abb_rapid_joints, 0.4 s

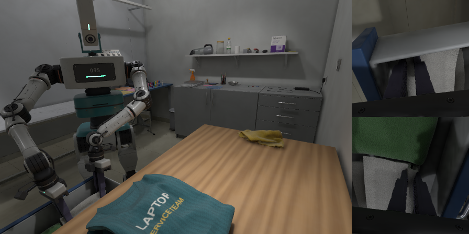R joints 61 21 -85 46 -96 62 77, 570 -183 703, 2 18 -98, -82 -56 -12, 11. L joints 65 -3 -107 62 63 -61 22, 479 -57 704, 19 -4 -98, 81 58 13, 14. Torso joints 395. Base. Camera 1287 0 1299, -88 35 -31, 38 92 -3
T_ROB_R: MoveAbsJ [61.1,21.5,-85.1,45.9,-95.8,61.7,77.0], vmax, fine, tool0;
T_ROB_R: g_MoveTo 11.3;
T_ROB_L: MoveAbsJ [65.3,-2.9,-106.6,61.9,62.8,-60.7,21.8], vmax, fine, tool0;
T_ROB_L: g_MoveTo 13.6;
Set_torso [394.6];
Set_base [0.0,0.0,0.0];

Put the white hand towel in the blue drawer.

T_ROB_R: MoveAbsJ [62.0,17.6,-85.2,39.2,-94.9,64.5,74.6], vmax, fine, tool0;
T_ROB_R: g_MoveTo 26.3;
T_ROB_L: MoveAbsJ [64.8,-2.2,-104.9,59.7,66.2,-60.0,17.2], vmax, fine, tool0;
T_ROB_L: g_MoveTo 26.6;
Set_base [-0.1,0.0,0.0];
